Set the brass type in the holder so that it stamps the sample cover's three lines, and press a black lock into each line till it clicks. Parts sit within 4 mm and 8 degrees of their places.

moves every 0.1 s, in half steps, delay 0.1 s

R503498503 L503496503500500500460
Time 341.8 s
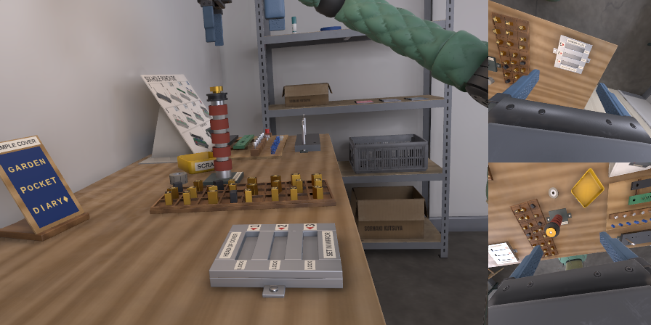C511 R488475500500600500508500600110e576439590 L516481380500600500492500400110e599447287

R503498511 L501502511500492500460
R505498525 L497510522499478497460
R506498540 L491520541500462494460
R505498554 L486530563501448492460e455468546
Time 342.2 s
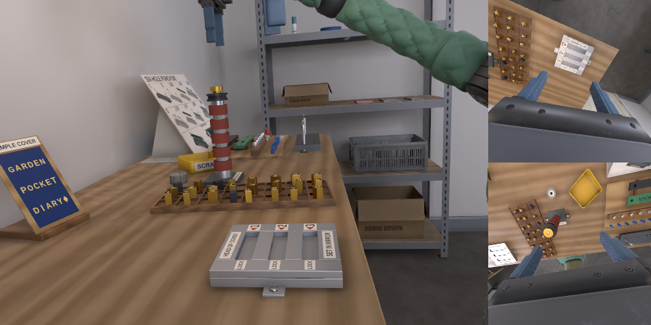C511 R489475505500600500508500600110e578440593 L515484384503600500508500400065e595445290

R505498563 L481540578502438492464e450462555
R508496566 L477546589505432491500e438470562
R509496562 L475552597505428491500e422494559
R507498555 L474554599507430492500e422502559
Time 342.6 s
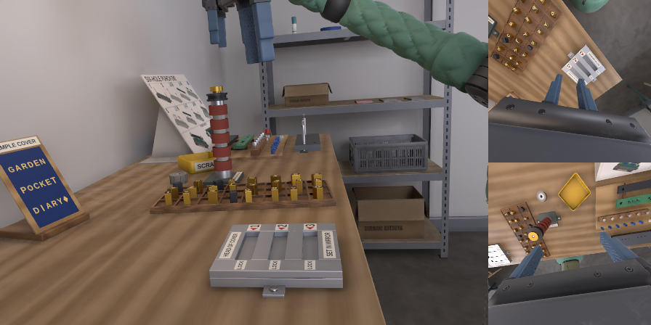C511 R489475518500600500508500600110e583443601 L510494403508600505554499416029e584439301

R505498544 L472554598508432494500e431492562
R506496533 L472554598508428494500e436488565
R506496519 L475546589508434496500e435512550
L479540577509446497500e440522541
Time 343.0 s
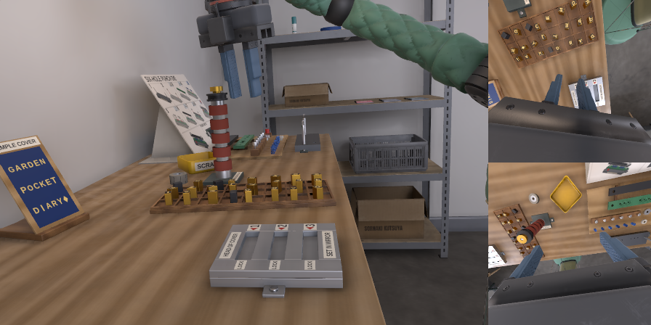C511 R490475525500600500508500600110e586445604 L504505421509599513585499447029e576437310

L482532561509462499500
L486522542504476499500
L492510525502488501500
L498504512
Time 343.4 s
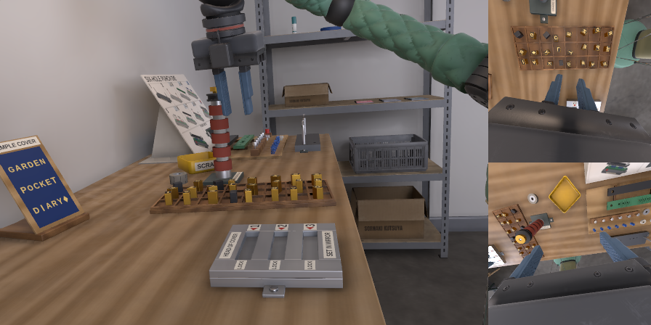C511 R490475526500600500508500600110e586445605 L500512433506598518596499471029e567438318

L501500504
hold
hold
hold
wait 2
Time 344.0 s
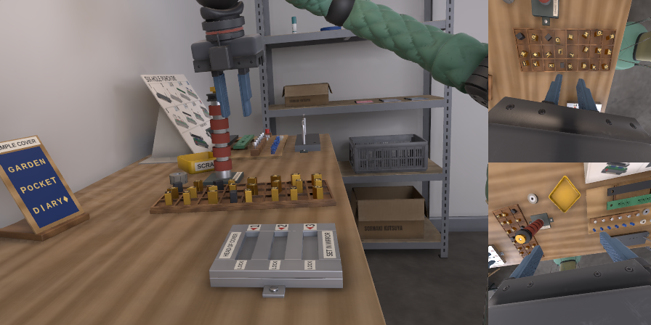C511 R490475526500600500508500600110e586445605 L500512434506598519596500471029e566438319

R504494499 L505494497
hold
L504496499
hold
hold
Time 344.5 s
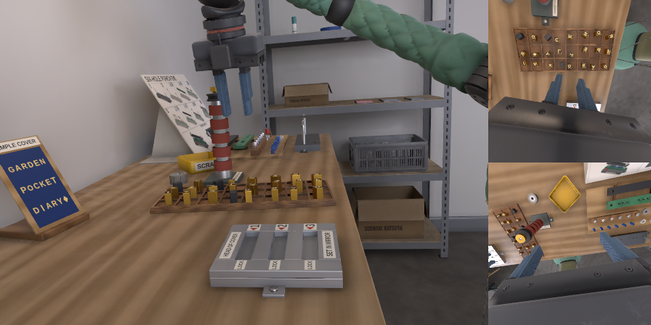C511 R490475526500600500508500600110e586445605 L501512434506598519596500471029e567438318

L496504507499514502500
L486514517497528501500
L479524527495544503500e446522550
L474528534492556504500e441524559
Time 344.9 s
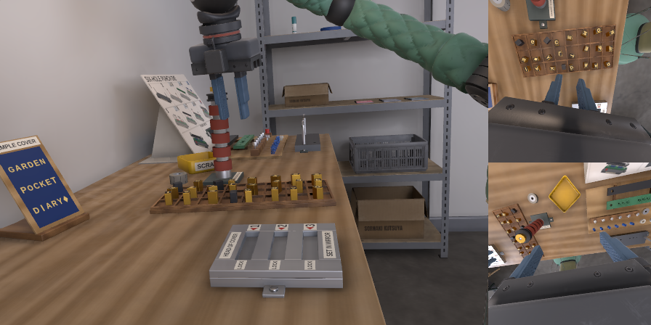C511 R490475526500600500508500600110e586445605 L498514436508598517591500458029e564440321

L471530537494562506500e438530560
L469534538494568506500e438534562
L469534538496570507500e440536562
L466534539495570509500e442538561
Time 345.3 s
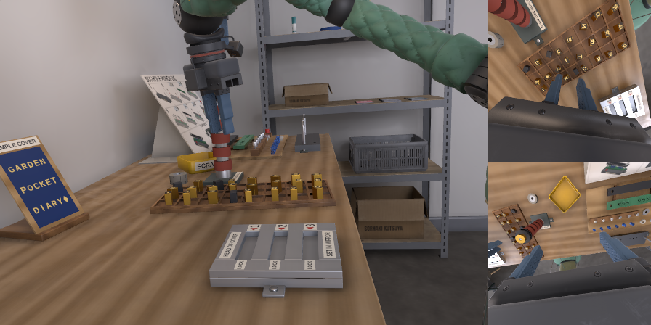C511 R490475526500600500508500600110e586445605 L491522444510599507561500421029e553444332

L464534539497568510500e447538558
L465536541497570510500e449540559
L466536539499570510500e453544552
L467536536499568508500e457544547
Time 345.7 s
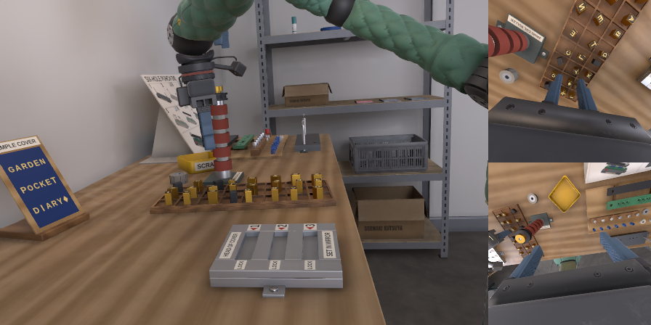C511 R490475526500600500508500600110e587445605 L484530453506600501513500401029e543450343

L471538530501558509500e462544540
L477540524502546507500e469542532
R503496497 L489536513501530504500
L499528504501516503500
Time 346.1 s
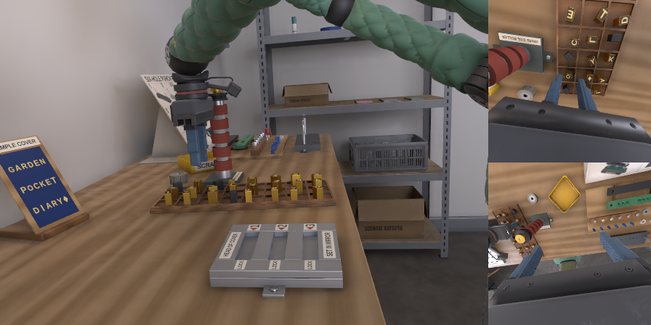C511 R490475526500600500508500600110e587444605 L478539460501600500474500403029e537457350

L503518499
L501508496
L501500498
hold
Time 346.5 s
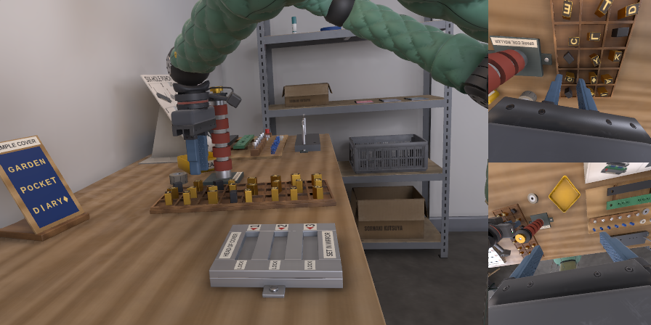C511 R490475526500600500508500600110e587445605 L477542460500600500470500405029e536460350

hold
hold
L503512497500504500500
L503524497500508500500
L501528496
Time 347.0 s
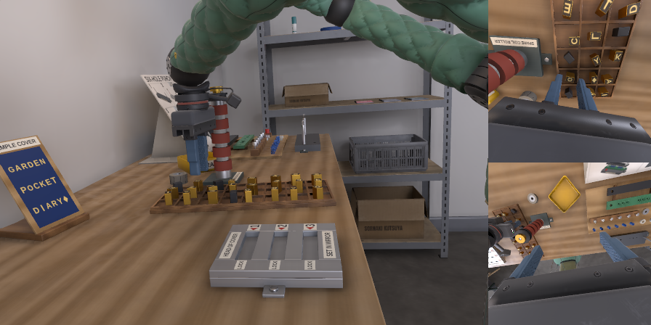C511 R490475526500600500508500600110e587445605 L477544460500600500468500405029e535462350

L501524496
L503516499
L503506499
hold
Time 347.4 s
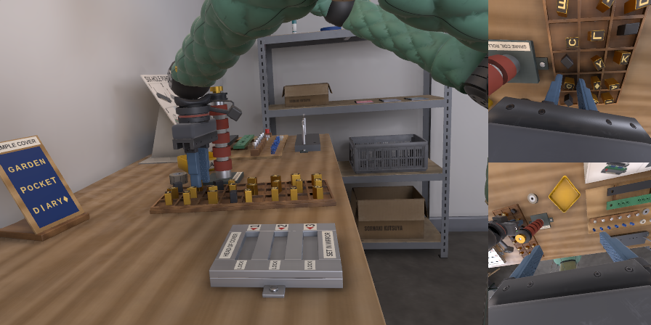C511 R490475526500600500508500600110e587445605 L477549460500600500466500406029e534464350

L501498498e494504513
L501498498499500502471
hold
hold
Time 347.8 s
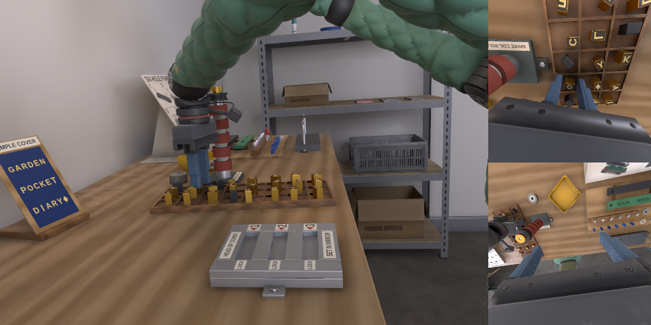C511 R490475526500600500508500600110e587445605 L477550460500600500466500406027e534463350

hold
hold
hold
L503480499
L503464497
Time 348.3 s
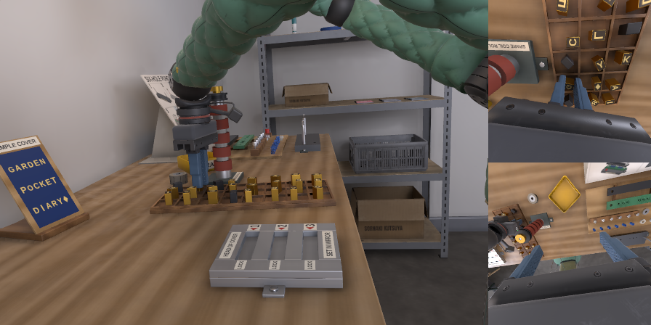C511 R490475526500600500508500600110e587445605 L477550460500600500466500406017e534463350

L506444487
L511432472501502498500e514484482
L522434444501514498500e525486456
L531448418500528500500e534496429
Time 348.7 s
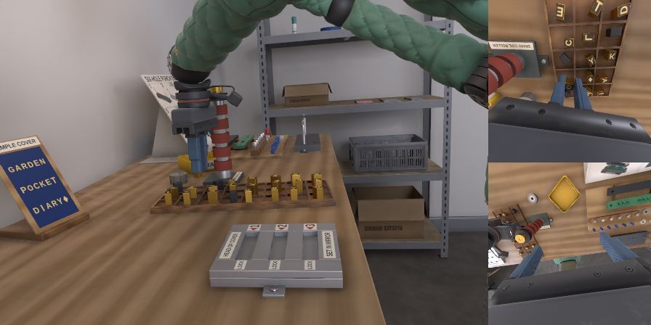C511 R490475526500600500508500600110e587445605 L478540457500600500466500406017e537459347

L537472399500540500500e537512413
L539488393500548500500e541524408
L541496389500554500500e543532407
L540496391498556499500e546534410
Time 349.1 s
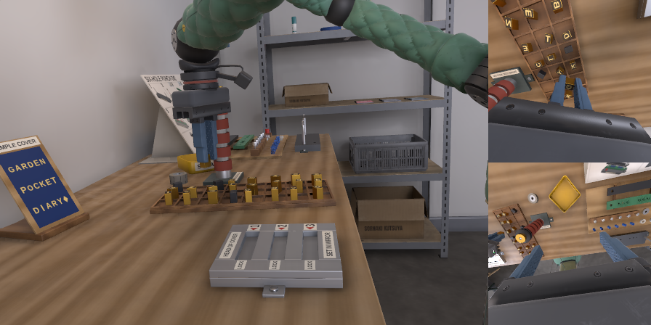C511 R490475526500600500508500600110e587445605 L485533437499600500441500419017e547459327

L541496389498558499500e553536410
L541498394500558500500e555538417
L541498389500558500500e561540417
L539500393498558499500e561540423
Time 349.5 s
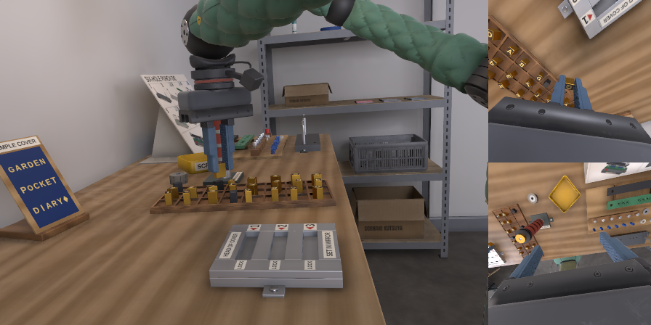C511 R490475526500600500508500600110e587445605 L494533411499600501411500455017e564468301

L539506395498558499500e561542429
L536512404498558499500e558544437
L529526425500550500500e545542454
L521540450500540500500e526536471
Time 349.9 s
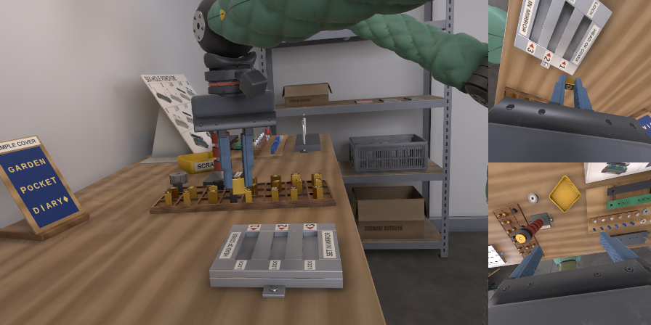C511 R490475525500600500508500600110e586445605 L501534391499600500400499491017e576474289

L512540477498528499500
L506530500498516499500
L502518507
L503508505
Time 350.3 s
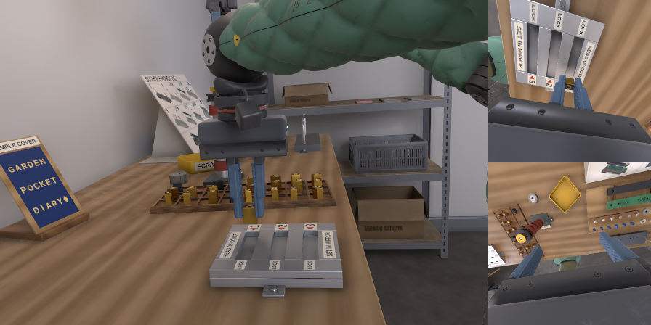C511 R490475525500600500508500600110e586445605 L504543385500600500401500514017e580480284

hold
hold
hold
hold
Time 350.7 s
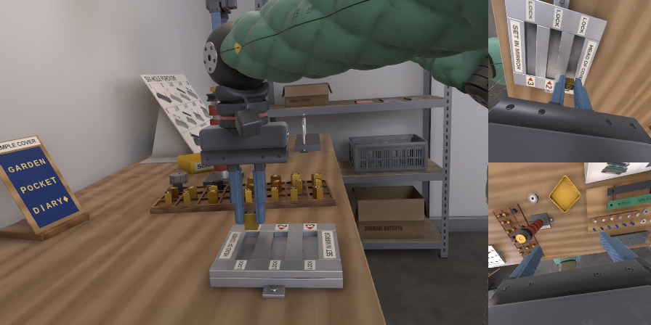C511 R490475525500600500508500600110e586445605 L504544385500600500401500514017e580481284

hold
hold
L501496503
L501496504
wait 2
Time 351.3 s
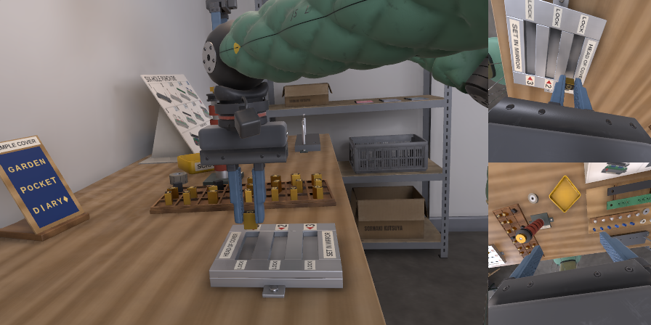C511 R490475525500600500508500600110e586445605 L504544385500600500401500514017e579480284

hold
L503498503
L503504503
L503508503
L503508503
L501508503
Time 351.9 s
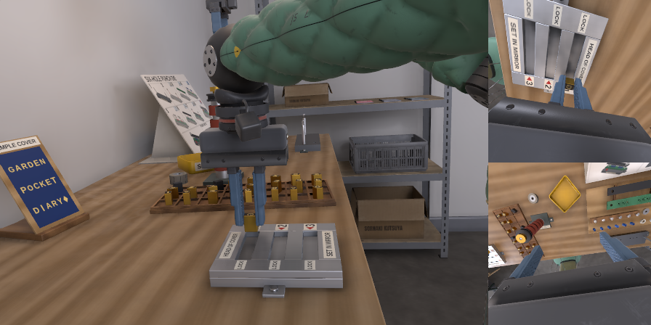C511 R490475525500600500508500600110e586445605 L504546386500600500401500514017e579481284

L501508503
L503508503
L503506505
hold
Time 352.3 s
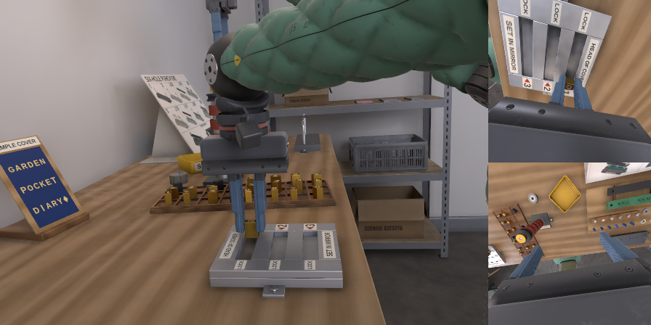C511 R490475525500600500508500600110e586445605 L504548386500600500401500514017e578482284

hold
L501496503502500501512
hold
hold
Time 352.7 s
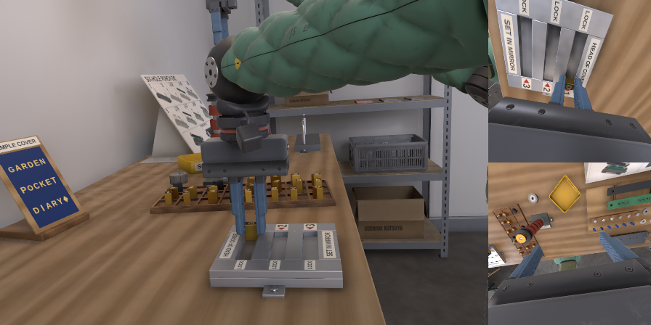C511 R490475525500600500508500600110e586445605 L504549386500600500401500514018e579482284

hold
hold
hold
L502482501
L503466503500498500500e492484510
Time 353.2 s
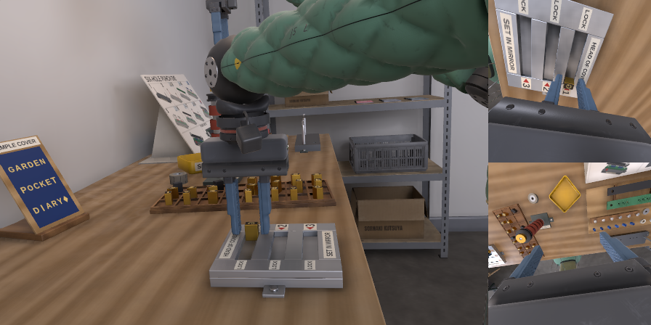C511 R490475525500600500508500600110e586445605 L504548386500600501401500514029e579482284

L507452511500486500500
L513446523498472499500
L521452545498456499500
L528466562500442500500e465468535
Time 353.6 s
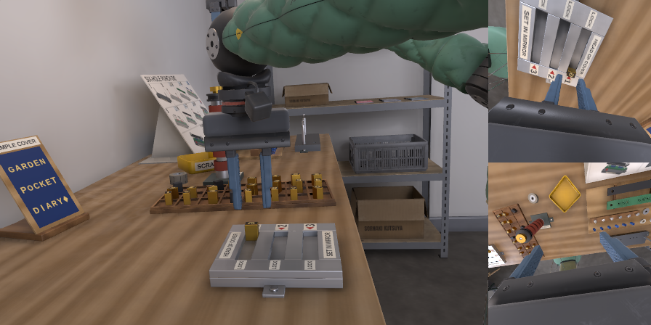C511 R490475525500600500508500600110e586445605 L505539389500600500400500499029e579478285

L531482571500434500500e462466540
L534492576500428500500e458466545
L534498576500426500500e455470546
L536496577500426500500e457466549
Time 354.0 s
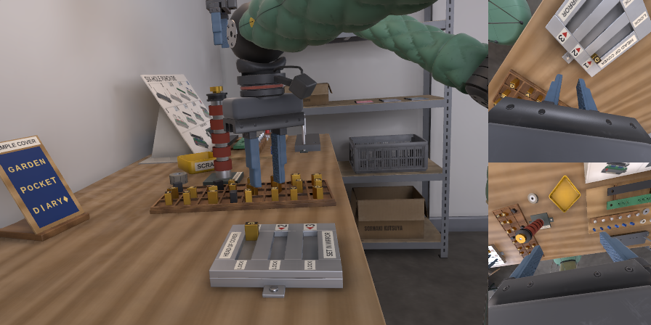C511 R490475525500600500508500600110e586445605 L512536404500600500412500452029e573471292

L536496577500426500500e455468553
L536498577502426501500e457470555
L535498574502426501500e458468558
L533502572503428499500e459468560
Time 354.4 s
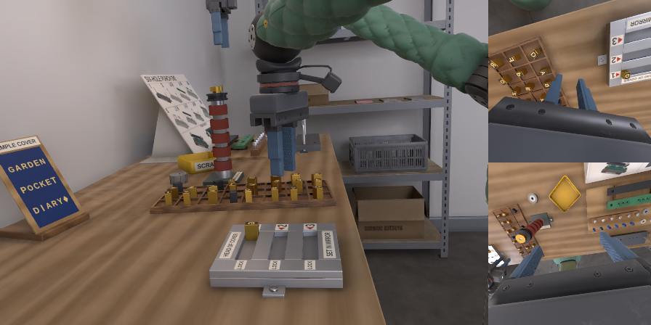C511 R490475525500600500508500600110e586445605 L520536423499600500456500410029e563461305

L528510562501438498500e462476557
L524520550500452500500e465488550
L515526530500470500500e471504531
L507526511502484501500e480512517
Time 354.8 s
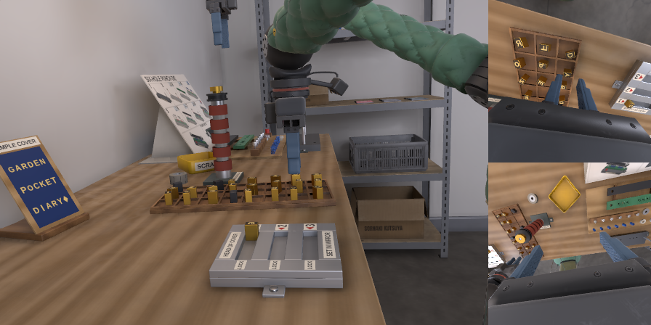C511 R490475526500600500508500600110e586445605 L524539433500600499489499401029e558456314

L503518499502494501500e489512507
L501508498
hold
L503498499500500500500
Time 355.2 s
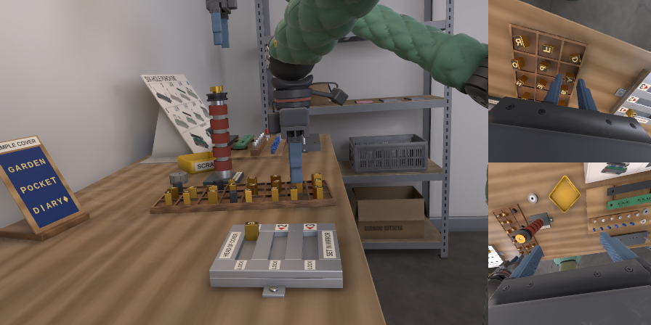C511 R490475526500600500508500600110e586445605 L525543434500600500494500400029e557457315

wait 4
L501498498
L501498496
hold
hold
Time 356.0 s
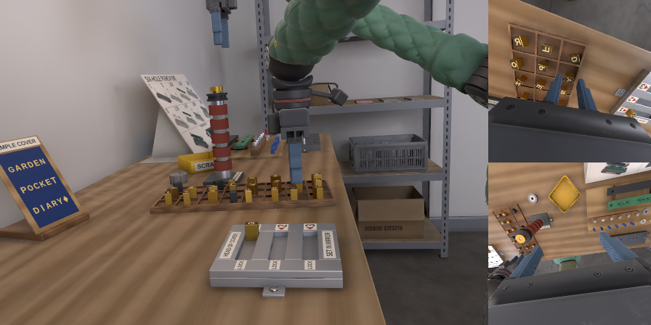C511 R490475526500600500508500600110e586445605 L525543433500600500494500400029e557458315

hold
L502510501
L502520501500502500500
L503524499
L503522499
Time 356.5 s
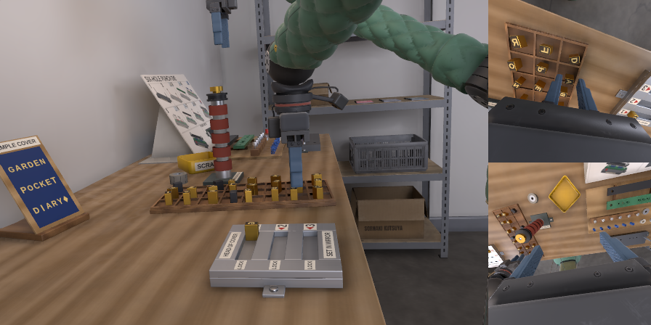C511 R490475526500600500508500600110e586445605 L525546433500600500493500400029e556459315

L503516499
L502508501
hold
hold
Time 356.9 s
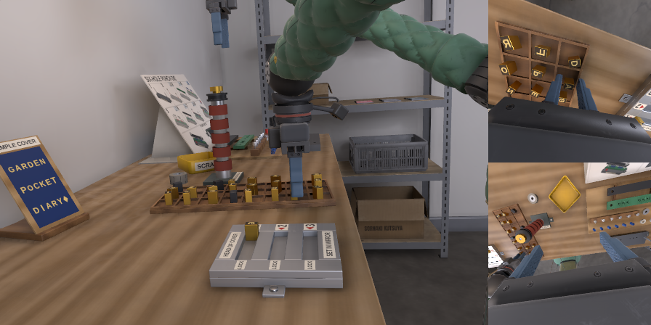C511 R490475526500600500508500600110e586445605 L525550433500600500493500400029e555461315

L503496499500500500471
hold
hold
hold
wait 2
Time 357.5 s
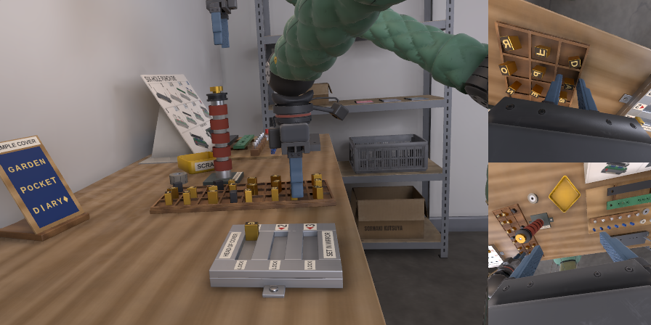C511 R490475526500600500508500600110e586445605 L525550433500600500493500400023e555461315

hold
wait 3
L502484501
L501466498e503488503
L500448494e511480497
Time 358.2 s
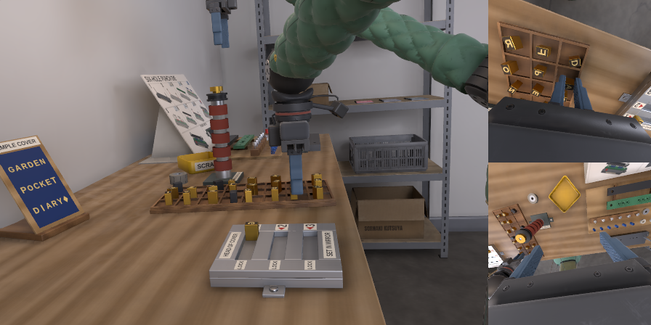C511 R490475526500600500508500600110e586445605 L525548433500600500493500400017e555460315

L498438487500502500500
L490440467500514500500
L481450448500528500500
L474466432500544500500e530524453
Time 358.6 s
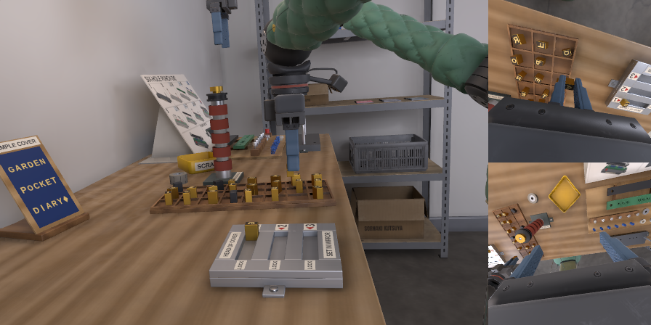C511 R490475526500600500508500600110e586445605 L523536428500600500486500401017e560457311

L471482423500558500500e531532449
L469494420500566500500e528540452
L471498421497570501500e525544456
L471498421497574501500e526542458
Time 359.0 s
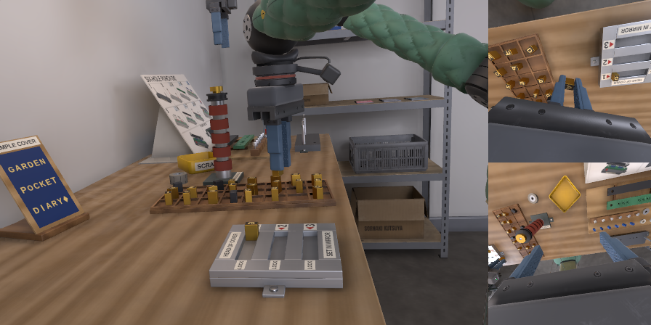C511 R490475525500600500508500600110e586445605 L515533410500600500440500420017e570465297

L471496423499574502500e528540461
L471496423500572500500e526536464
L471498421498572499500e525534468
L472506424497574501500e525534470
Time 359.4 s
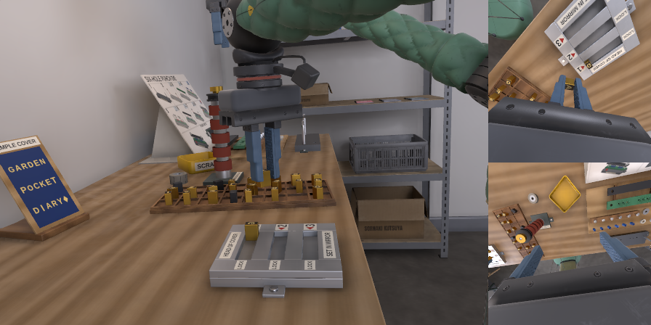C511 R490475525500600500508500600110e586445605 L509533395500600501410501456017e576471290

L474516431499572502500e521534475
L481528450500560500500
L487540468500546500500
L494540487497530501500
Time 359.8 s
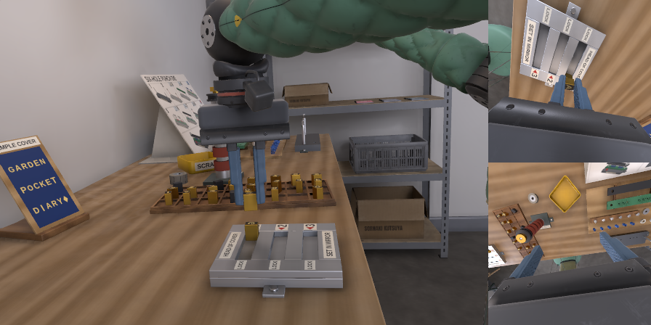C511 R490475525500600500508500600110e586445605 L504538382500600501400500503017e582478283

L500528500499516502500
L504516506500508500500
L504506506500502500500
hold
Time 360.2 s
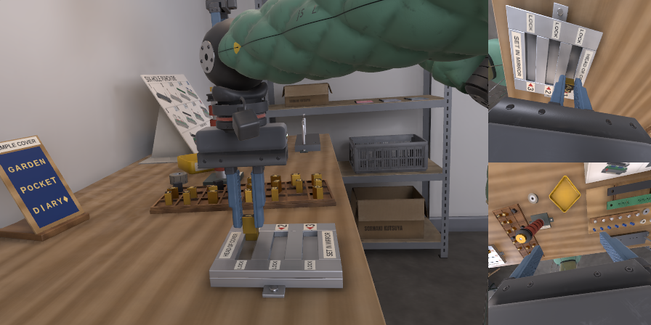C511 R490475525500600500508500600110e586445605 L503544381500600500401500514017e582482282

L501498503
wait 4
L503496503
hold
L503496503
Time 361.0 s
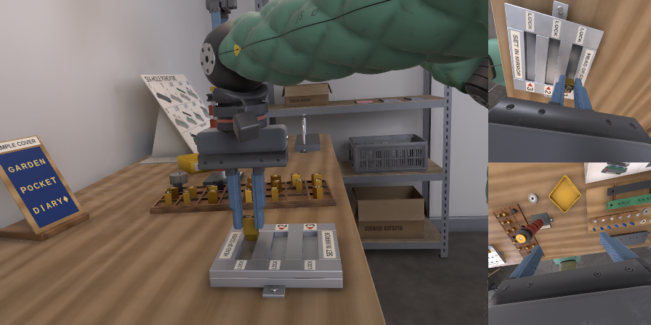C511 R490475525500600500508500600110e586445605 L503545382500600500401500514017e582482282

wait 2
L501496503
L501500504
L502504507
L503508505
L503508503
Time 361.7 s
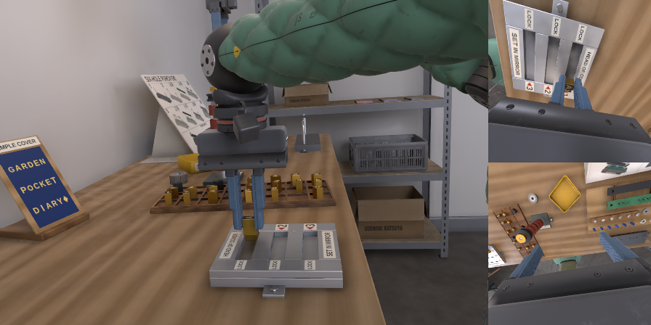C511 R490475525500600500508500600110e586445605 L503545382500600500401500514017e581482283

L504508501
L503508503e489498507
L503506503
hold
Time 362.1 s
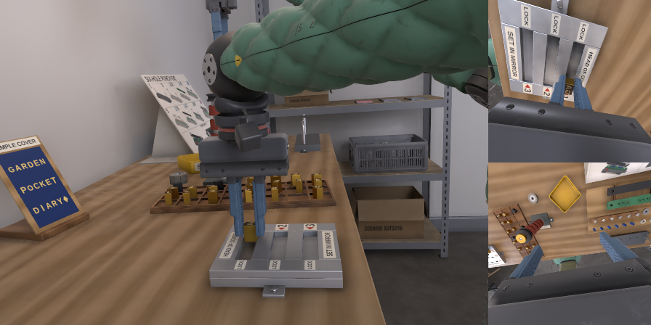C511 R490475525500600500508500600110e586445605 L504548383500600500401500514017e581483283

hold
L502496501500500500512
hold
hold
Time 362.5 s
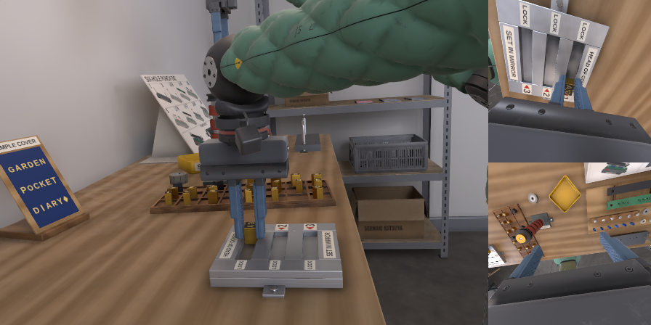C511 R490475525500600500508500600110e586445605 L504549383500600500401500514023e581482283

hold
L501498503
hold
hold
L504480501
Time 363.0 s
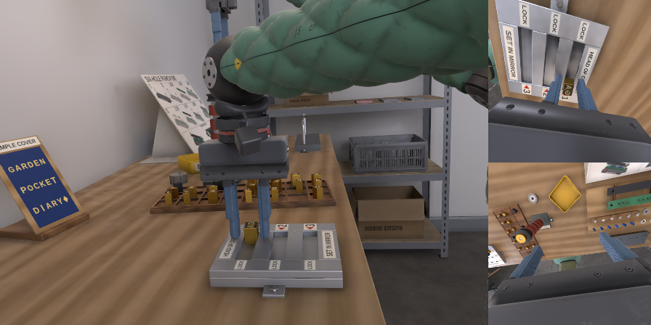C511 R490475525500600500508500600110e586445605 L503549383500600500401500514029e581482283

L501464504500502500500
L492448516500514500500
L482444534500530500500
L468454559500546500500e441470550
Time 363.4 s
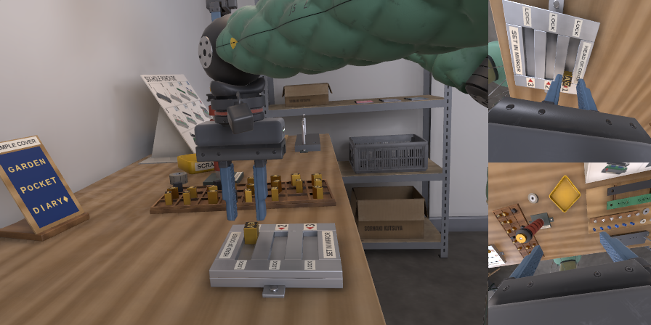C511 R490475525500600500508500600110e586445605 L502541385500600500402500521029e580481284

L457470579500560500500e423472567
L452484588497570501500e416480576
L450492589499576502500e418490578
L450496589500576500500e419496581
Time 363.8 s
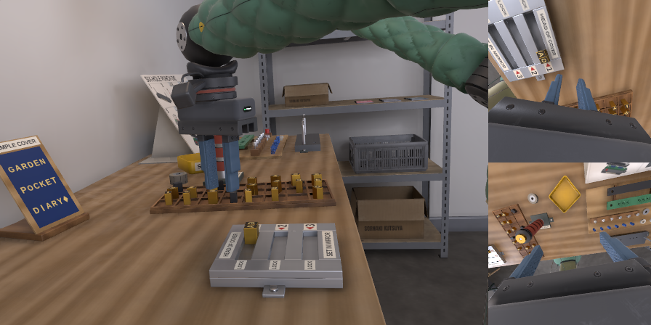C511 R490475525500600500508500600110e586445605 L493536401500600499422500563029e567475296

L447496590500578500500e419502585
L449496593502578501500e423506588
L449498591501578503500e429510588
L447498592501578503500e430514593
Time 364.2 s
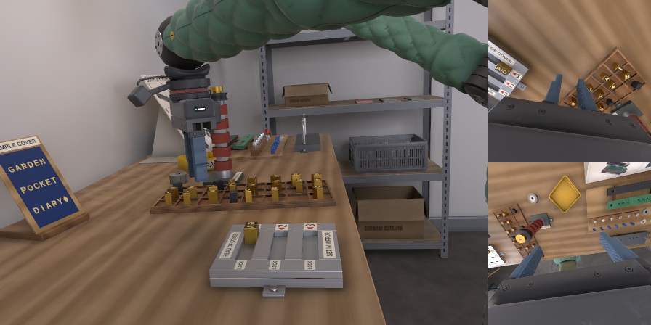C511 R490475525500600500508500600110e586445605 L481536421501600500469500595029e552474312

L448498588499576502500e436514593
L450500587500580500500e437518595
L452502581500576500500e445522591
L458510570501564503500e452526581
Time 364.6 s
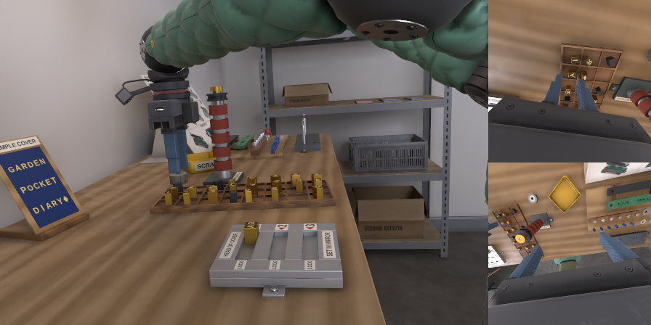C511 R490475526500600500508500600110e587445605 L470536440501600500527500596029e539475331

L469518557501548503500e464526566
L483524532502532501500
L495526509500516500500
L499518497499506502500
